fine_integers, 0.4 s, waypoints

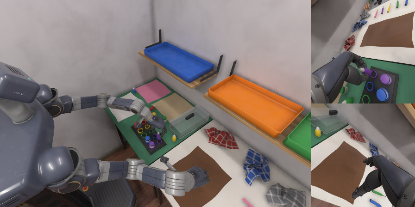R 479 -432 162, 0 0 -100, 100 0 0, 96, tips 15 -12 123, 21 106 124, 4 106 125, -13 107 122, -28 104 102. L 527 -101 107, -2 -1 -100, -71 70 1, 17, tips 14 -31 125, 24 -63 125, 6 -63 125, -10 -43 57, -22 -41 51. Base. Camera 233 -584 915, 37 62 -69, 82 -56 -6
47908,-43195,16222,-22212,-22201,27,9600,1493,-1204,12306,2112,10564,12424,394,10632,12533,-1255,10668,12163,-2816,10435,10223,52665,-10089,10709,12025,-28747,76,1735,1433,-3076,12451,2418,-6332,12505,594,-6291,12526,-984,-4266,5666,-2180,-4117,5139,0,0,0

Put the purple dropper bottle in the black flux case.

47907,-43187,16219,-22208,-22201,26,9600,1492,-1200,12307,2112,10562,12425,393,10631,12533,-1256,10665,12164,-2816,10434,10224,52661,-10218,8385,11926,-28851,166,248,1433,-3817,12255,2362,-5916,12372,589,-5936,12384,-992,-4302,5662,-2126,-4140,5212,-3,-1,-1
